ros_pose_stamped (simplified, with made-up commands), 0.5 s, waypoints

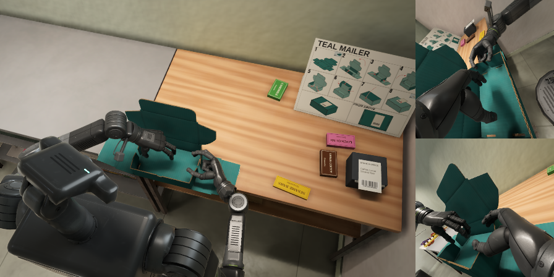R 374 -103 854, 3 99 -17, 99 0 16, 47, tips 26 21 124, 24 83 125, 8 83 125, -10 40 65, -22 40 58. L 371 25 862, 1 -2 -100, -25 97 -2, 78, tips 15 0 124, 24 -94 125, 6 -93 126, -10 -41 66, -21 -39 59. Base. Camera -88 -335 1969, 45 16 -88, 28 -96 -4
right_pose: {position: {x: 0.3740, y: -0.1032, z: 0.8537}, orientation: {x: -0.502, y: -0.577, z: -0.497, w: 0.410}}
right_gripper: {position: 0.0473}
right_thumb: {thumb_x: 0.0260, thumb_y: 0.0205, thumb_z: 0.1240}
right_index: {index_x: 0.0240, index_y: 0.0830, index_z: 0.1251}
right_middle: {middle_x: 0.0082, middle_y: 0.0826, middle_z: 0.1246}
right_ring: {ring_x: -0.0096, ring_y: 0.0404, ring_z: 0.0646}
right_little: {little_x: -0.0215, little_y: 0.0397, little_z: 0.0581}
left_pose: {position: {x: 0.3707, y: 0.0255, z: 0.8623}, orientation: {x: -0.127, y: 0.992, z: -0.012, w: 0.004}}
left_gripper: {position: 0.0783}
left_thumb: {thumb_x: 0.0148, thumb_y: -0.0002, thumb_z: 0.1245}
left_index: {index_x: 0.0236, index_y: -0.0937, index_z: 0.1255}
left_middle: {middle_x: 0.0061, middle_y: -0.0932, middle_z: 0.1256}
left_ring: {ring_x: -0.0101, ring_y: -0.0406, ring_z: 0.0656}
left_little: {little_x: -0.0211, little_y: -0.0392, little_z: 0.0595}
base: {forward: 0.0000, left: 0.0000, turn_left: 0.000}

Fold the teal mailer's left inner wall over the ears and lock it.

right_pose: {position: {x: 0.3718, y: -0.1014, z: 0.8441}, orientation: {x: -0.502, y: -0.577, z: -0.496, w: 0.411}}
right_gripper: {position: 0.0576}
right_thumb: {thumb_x: 0.0149, thumb_y: 0.0104, thumb_z: 0.1240}
right_index: {index_x: 0.0240, index_y: 0.0832, index_z: 0.1251}
right_middle: {middle_x: 0.0060, middle_y: 0.0826, middle_z: 0.1248}
right_ring: {ring_x: -0.0097, ring_y: 0.0402, ring_z: 0.0639}
right_little: {little_x: -0.0215, little_y: 0.0387, little_z: 0.0591}
left_pose: {position: {x: 0.3157, y: 0.1126, z: 0.8902}, orientation: {x: -0.170, y: 0.974, z: -0.145, w: 0.028}}
left_thumb: {thumb_x: 0.0149, thumb_y: -0.0001, thumb_z: 0.1247}
left_index: {index_x: 0.0236, index_y: -0.0940, index_z: 0.1255}
left_middle: {middle_x: 0.0062, middle_y: -0.0931, middle_z: 0.1257}
left_ring: {ring_x: -0.0101, ring_y: -0.0405, ring_z: 0.0658}
left_little: {little_x: -0.0207, little_y: -0.0393, little_z: 0.0596}
base: {forward: -0.0001, left: -0.0001, turn_left: 0.000}
